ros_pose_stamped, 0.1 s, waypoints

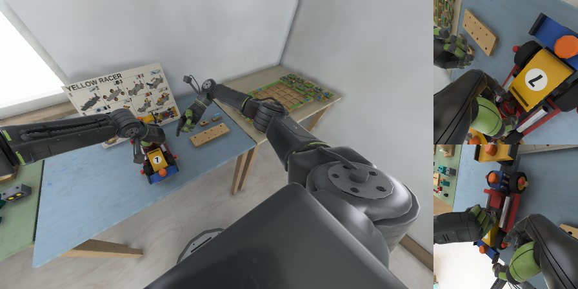R 519 -136 147, -70 69 -18, 59 41 -70, 26, tips 15 19 124, 15 75 125, 6 44 74, -10 40 66, -21 39 60. L 557 -7 102, 48 35 -81, -2 92 39, 18, tips 15 -24 124, 16 -69 125, 6 -45 63, -10 -43 56, -22 -42 51. Base. Camera 88 -41 588, 53 -33 -78, -53 -85 0
right_pose: {position: {x: 0.5189, y: -0.1364, z: 0.1469}, orientation: {x: -0.544, y: -0.544, z: 0.003, w: 0.639}}
right_gripper: {position: 0.0259}
right_thumb: {thumb_x: 0.0154, thumb_y: 0.0186, thumb_z: 0.1241}
right_index: {index_x: 0.0145, index_y: 0.0754, index_z: 0.1254}
right_middle: {middle_x: 0.0063, middle_y: 0.0435, middle_z: 0.0742}
right_ring: {ring_x: -0.0096, ring_y: 0.0404, ring_z: 0.0661}
right_little: {little_x: -0.0210, little_y: 0.0391, little_z: 0.0597}
left_pose: {position: {x: 0.5568, y: -0.0067, z: 0.1021}, orientation: {x: 0.039, y: 0.949, z: 0.195, w: 0.243}}
left_gripper: {position: 0.0179}
left_thumb: {thumb_x: 0.0153, thumb_y: -0.0242, thumb_z: 0.1239}
left_index: {index_x: 0.0155, index_y: -0.0694, index_z: 0.1251}
left_middle: {middle_x: 0.0064, middle_y: -0.0447, middle_z: 0.0626}
left_ring: {ring_x: -0.0103, ring_y: -0.0431, ring_z: 0.0559}
left_little: {little_x: -0.0221, little_y: -0.0420, little_z: 0.0507}
base: {forward: 0.0000, left: 0.0000, turn_left: 0.000}

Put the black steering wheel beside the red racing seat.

right_pose: {position: {x: 0.5188, y: -0.1364, z: 0.1470}, orientation: {x: -0.544, y: -0.544, z: 0.003, w: 0.639}}
right_gripper: {position: 0.0262}
right_thumb: {thumb_x: 0.0154, thumb_y: 0.0189, thumb_z: 0.1242}
right_index: {index_x: 0.0142, index_y: 0.0750, index_z: 0.1253}
right_middle: {middle_x: 0.0063, middle_y: 0.0437, middle_z: 0.0745}
right_ring: {ring_x: -0.0097, ring_y: 0.0406, ring_z: 0.0660}
right_little: {little_x: -0.0208, little_y: 0.0391, little_z: 0.0599}
left_pose: {position: {x: 0.5570, y: -0.0071, z: 0.0999}, orientation: {x: 0.036, y: 0.949, z: 0.197, w: 0.244}}
left_gripper: {position: 0.0033}
left_thumb: {thumb_x: 0.0161, thumb_y: -0.0356, thumb_z: 0.1219}
left_index: {index_x: 0.0164, index_y: -0.0580, index_z: 0.1228}
left_ring: {ring_x: -0.0106, ring_y: -0.0426, ring_z: 0.0555}
left_little: {little_x: -0.0217, little_y: -0.0420, little_z: 0.0506}
base: {forward: -0.0001, left: 0.0001, turn_left: 0.000}
